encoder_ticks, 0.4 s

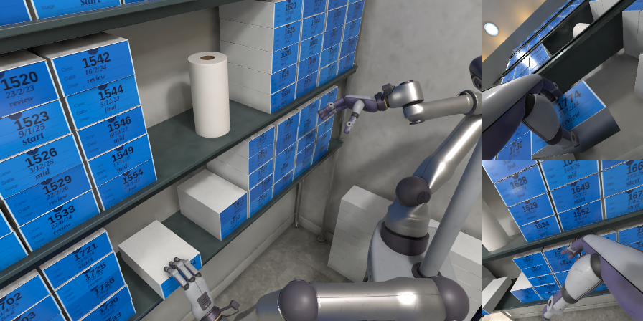R joints -25 -42 144 -66 33 118, 320 -278 383, 61 54 -58, 70 -71 8, 106, tips 16 -12 136, 28 115 137, 6 116 138, -18 116 134. L joints 16 68 87 -48 -97 0, 729 235 100, 89 -46 -5, -4 3 -100, 64, tips 17 -3 138, 25 -84 138, 5 -85 138, -15 -84 134. Camera 382 792 938, 21 -79 -57, -97 -24 -2
1769,1575,3684,1297,2429,3386,106,16,-12,136,28,115,137,6,116,138,-18,116,134,2232,2825,3040,1502,941,2044,64,17,-3,138,25,-84,138,5,-85,138,-15,-84,134

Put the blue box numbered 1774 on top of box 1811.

1769,1575,3684,1297,2428,3386,106,16,-12,136,28,115,137,6,116,138,-18,116,134,2152,2704,3175,1570,945,2011,49,18,-31,138,25,-67,134,5,-76,136,-15,-79,133
